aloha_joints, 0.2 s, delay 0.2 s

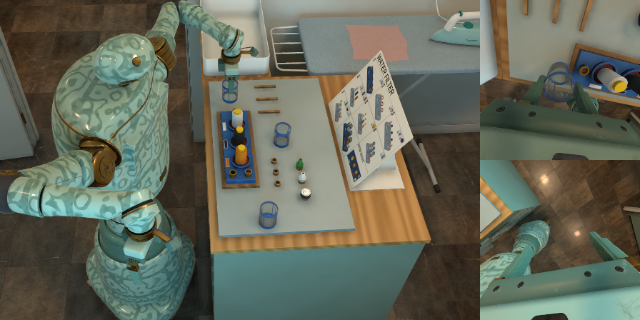R joints 27 129 -9 112 164 -109 46, 306 -456 1232, 1 0 -100, 0 -100 0, 110. L joints 119 108 -112 139 125 -118 93, 256 417 1014, 0 0 -100, 36 -93 0, 55. Torso joints 354. Base. Camera 673 -1069 2427, -15 62 -77, 96 27 3
[2.079, 1.878, -1.946, 2.433, 2.188, -2.052, 1.628, 0.50, 0.470, 2.246, -0.166, 1.949, 2.856, -1.901, 0.805, 1.00, 0.354, 0.000, 0.000, 0.000]

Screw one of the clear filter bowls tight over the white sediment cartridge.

[2.015, 1.525, -1.668, 2.418, 2.500, -2.127, 2.572, 0.48, 0.472, 2.246, -0.167, 1.950, 2.856, -1.901, 0.805, 1.00, 0.354, 0.000, 0.000, 0.000]
